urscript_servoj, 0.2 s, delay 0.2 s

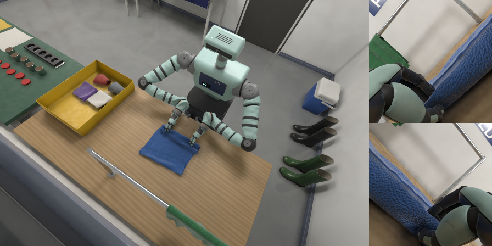R joints 68 47 -91 133 30 -127 149, 461 -101 820, 55 0 -83, 83 -1 55, 8, tips 14 33 102, 17 53 105, 4 53 104. L joints 68 43 -90 132 32 -130 150, 454 79 820, 55 -1 -84, -84 1 -55, 8, tips 14 -32 101, 18 -51 103, 4 -54 104. Torso joints 177. Base. Camera 928 199 1832, -49 -20 -85, -53 84 10
servoj([1.1921, 0.8242, -1.5804, 2.3235, 0.5187, -2.2081, 2.6079]) # right
rq_move(231) # right
set_thumb([0.014, 0.033, 0.102]) # right
set_index([0.017, 0.053, 0.105]) # right
set_middle([0.004, 0.053, 0.104]) # right
servoj([1.1941, 0.7533, -1.5787, 2.3094, 0.5516, -2.2636, 2.6169]) # left
rq_move(229) # left
set_thumb([0.014, -0.032, 0.101]) # left
set_index([0.018, -0.051, 0.103]) # left
set_middle([0.004, -0.054, 0.104]) # left
set_torso([0.177])
set_base([0.000, 0.000, 0.0000])

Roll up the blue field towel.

servoj([1.1753, 0.8148, -1.5898, 2.3095, 0.4689, -2.2210, 2.6070]) # right
rq_move(255) # right
set_thumb([0.015, 0.042, 0.099]) # right
set_index([0.017, 0.043, 0.102]) # right
set_middle([0.004, 0.048, 0.103]) # right
servoj([1.1662, 0.7461, -1.5744, 2.2931, 0.4873, -2.2574, 2.5955]) # left
rq_move(255) # left
set_thumb([0.014, -0.041, 0.099]) # left
set_index([0.017, -0.041, 0.101]) # left
set_middle([0.004, -0.050, 0.103]) # left
